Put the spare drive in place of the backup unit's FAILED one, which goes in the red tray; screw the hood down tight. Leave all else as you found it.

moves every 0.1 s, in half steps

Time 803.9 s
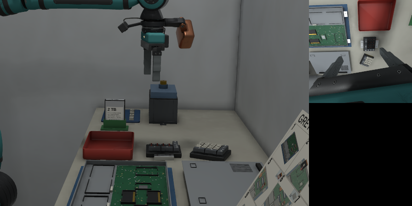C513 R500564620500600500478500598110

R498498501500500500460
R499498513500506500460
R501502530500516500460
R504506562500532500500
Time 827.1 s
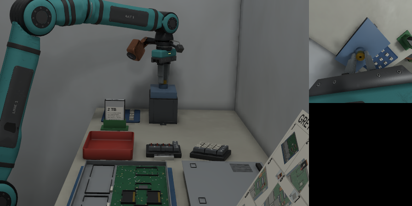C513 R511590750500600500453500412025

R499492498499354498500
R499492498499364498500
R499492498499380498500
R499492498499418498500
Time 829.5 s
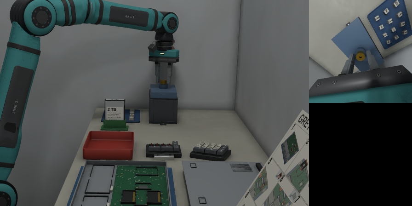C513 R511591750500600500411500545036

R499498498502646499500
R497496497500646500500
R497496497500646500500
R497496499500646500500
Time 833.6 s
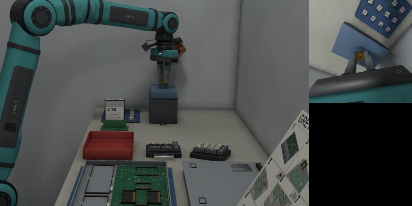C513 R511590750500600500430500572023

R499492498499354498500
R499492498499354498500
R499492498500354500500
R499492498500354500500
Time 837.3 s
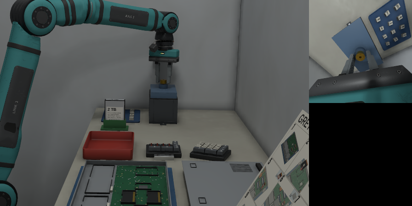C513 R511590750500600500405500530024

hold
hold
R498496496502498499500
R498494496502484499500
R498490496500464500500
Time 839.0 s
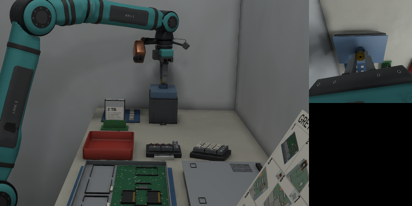C513 R511589750500600500521500402023

R497496497499456498500
hold
R498496496
hold
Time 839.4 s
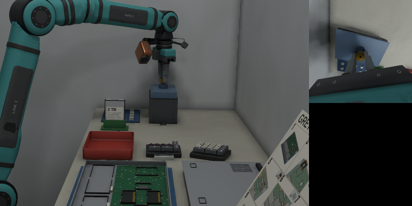C513 R511589750501600500547500411023

hold
R499478498
R498460495500504500500
R499456478500528500500
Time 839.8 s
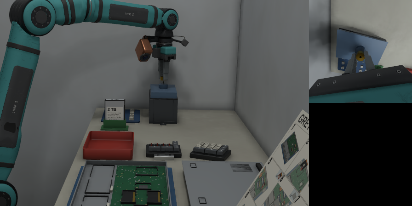C513 R511587750501600500546500411023

R499466459500558500500
R502482440500584500500
R501494429500600500500
R499506426501608502500
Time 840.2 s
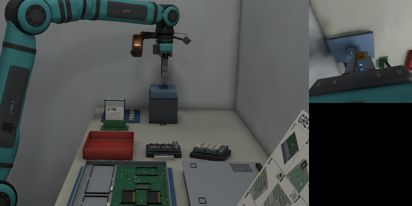C513 R512584741501600500501500400023

R499514426500610500500
R501518425500610500500
R499522426502610499500
R501524425502612499500
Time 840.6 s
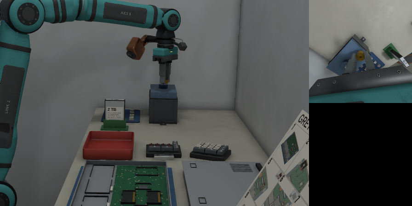C513 R512587729500600500441500419023

R500526428502612499500
R500532432500612500500
R499542439500612500500
R500548445500612500500
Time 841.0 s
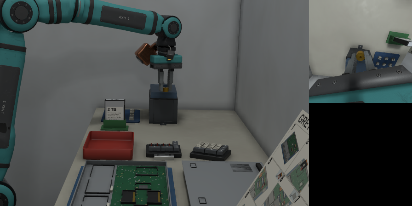C513 R513593719500600500404500470023

R500554452500612500500
R499558454500612500500
R500560456500612500500
R500560456499610498500
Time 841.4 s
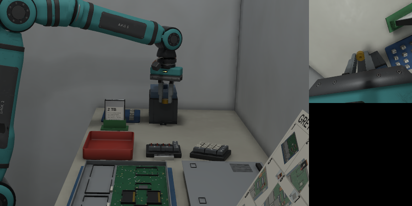C513 R513603711499600500406499533023

R499560454499610498500
R499560454499612498500
R500560456499612498500
R500560461499612498500
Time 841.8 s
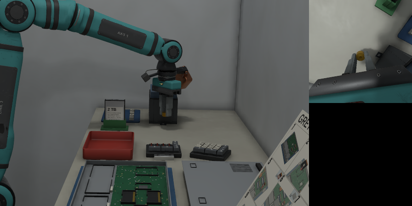C513 R513614704500600500444500583023

R500560465500608500500
R498556477500598500500
R498552486500584500500
R499538494499562498500
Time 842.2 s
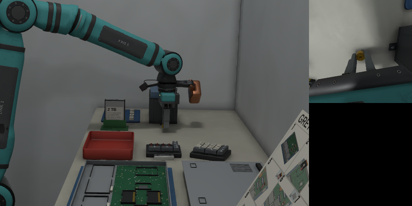C513 R513622701500600500490500600023

R499524498499542498500
R499512498
R499504498500512500500
hold
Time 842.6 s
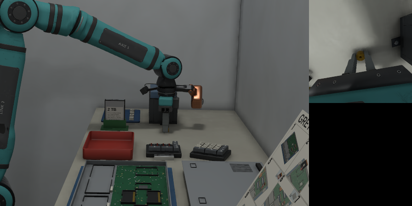C513 R514626700500600500510500600023

R497498499502504499519
hold
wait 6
R500498500
hold
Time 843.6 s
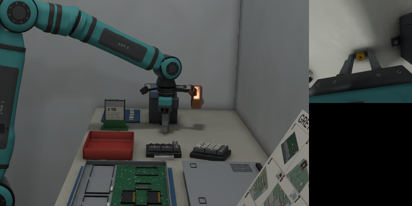C513 R513626700500600500511500599042

R498498501
R498498501
hold
hold
R499478498
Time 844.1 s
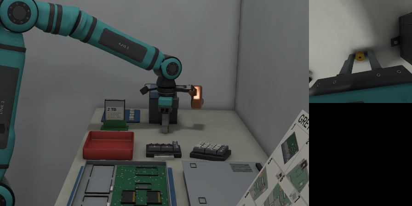C513 R513626701500600500511500599042

R498456501500502500514
R499424512500516500500
R498400525500532500500
R497384541500552500500
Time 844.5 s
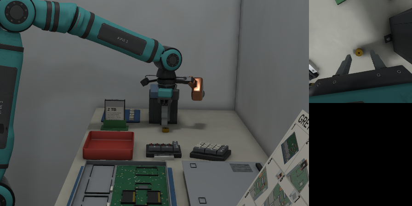C513 R513616702500600500518500598056

R497376552500564500500
R496378565500572500500
R495386577500576500500
R494406595500576500500
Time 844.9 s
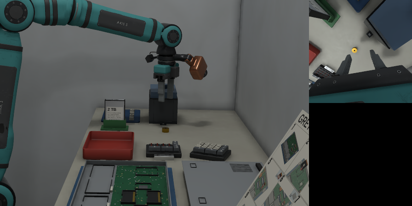C513 R513597712501600500554500584056

R495426610500576500500
R495446625501576502500
R494458632501576502500
R493474635501576502500
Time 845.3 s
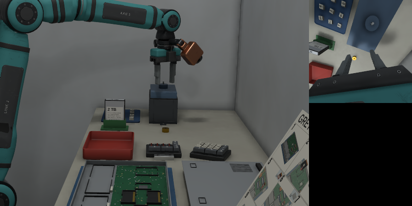C513 R512587729501600500581500558056

R494492628500576500500
R496524598502570499500
R497548561502562499500
R497552528502546499500
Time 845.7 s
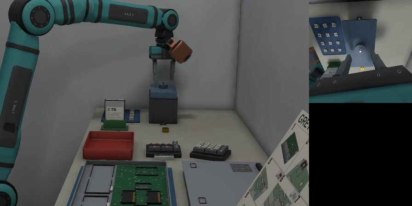C513 R511589749501600500599499516056

R497542508501530502500
R498526501500516500500
R499514498500508500460
R499504498502504499460
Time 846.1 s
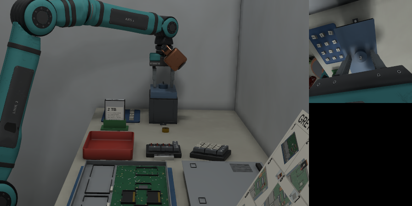C513 R511595751500600500600500502048

R499500498502500499460
R499498498500500500490
R499498498500500500490
R499498498500500500490
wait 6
R498498496
hold
hold
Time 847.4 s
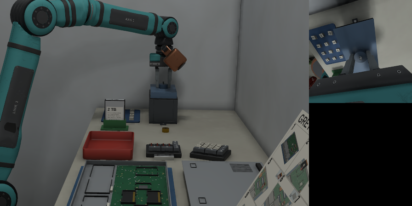C513 R511595751500600500600500501035

R498478496
R498456496
R499426498
R505408498
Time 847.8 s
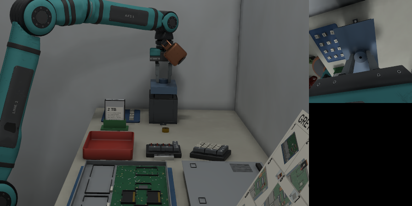C513 R511590750500600500600500501035

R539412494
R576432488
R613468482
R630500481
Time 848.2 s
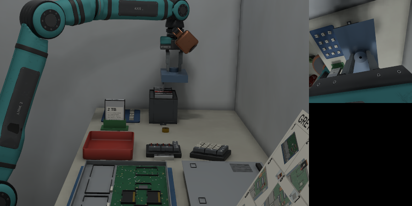C513 R521578749500600500600500502035

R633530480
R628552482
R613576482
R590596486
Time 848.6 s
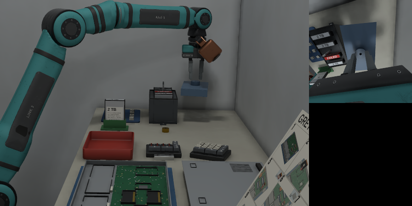C513 R545587747500600500600500502025

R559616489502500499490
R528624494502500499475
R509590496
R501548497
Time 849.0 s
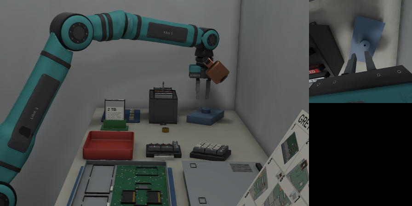C513 R550606746500600500600500502025

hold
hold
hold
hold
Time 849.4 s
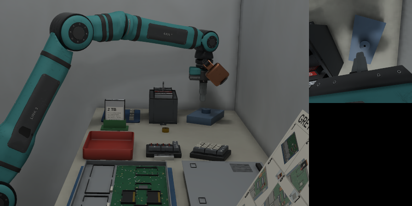C513 R550607746500600500600500502000

R499476498500500500540
R492454497500500500540
R470428496500500500540
R440414494500500500540
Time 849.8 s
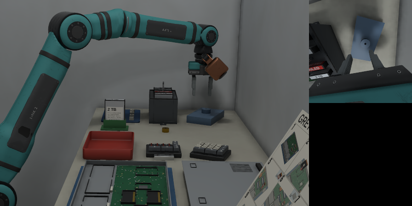C513 R548600746500600500600500501061

R412410494500500500534
R392414494
R379432493
R370452493
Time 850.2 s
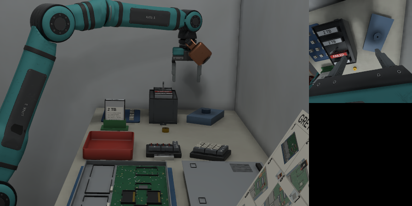C513 R534588745500600500600500501084

R373472491
R385486493
R415500492
R447510495
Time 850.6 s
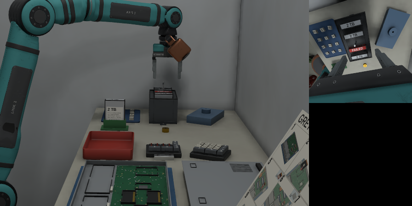C513 R513585744500600500600500501084

R474514496
hold
R495504498
hold
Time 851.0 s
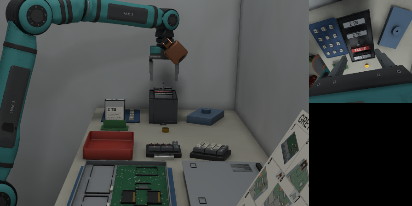C513 R512587744500600500600500501084

hold
hold
R499516498
R499536498
R499558498
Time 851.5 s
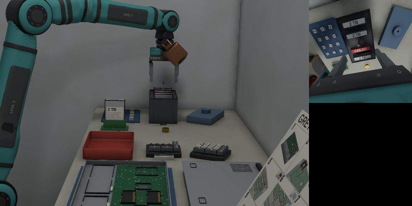C513 R512590744500600500600500502084

R498566496
R498556496
R498540496
R497522499
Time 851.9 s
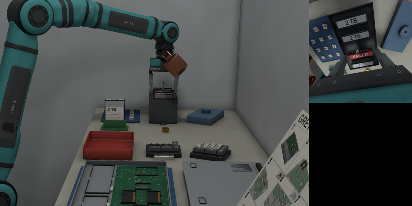C513 R512599744500600500600500502084

R497510499
hold
R498500496
R498498496500500500460
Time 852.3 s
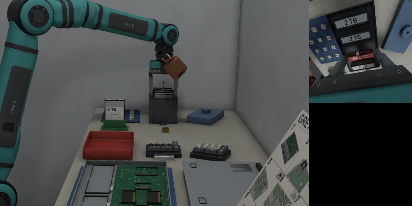C513 R511601744500600500600500502084

R499498498500500500460
R499496498500500500460
R499496498500500500490
R499496498500500500490
R499496498500500500490
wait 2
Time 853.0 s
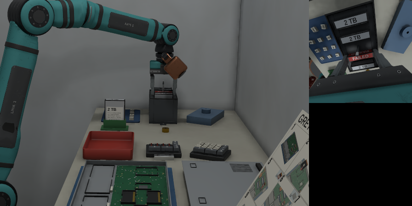C513 R512601744500600500600500501073

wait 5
R497496497
hold
hold
R499476498
R499452498
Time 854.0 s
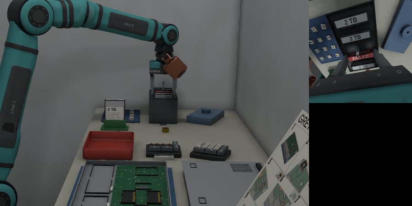C513 R511601744500600500600500501073

R499420498
R499394498
R499376498
R495372494
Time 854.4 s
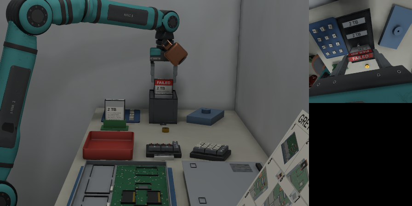C513 R512586744500600500600500501073

R482390464
R465416432
R450450399
R441478384
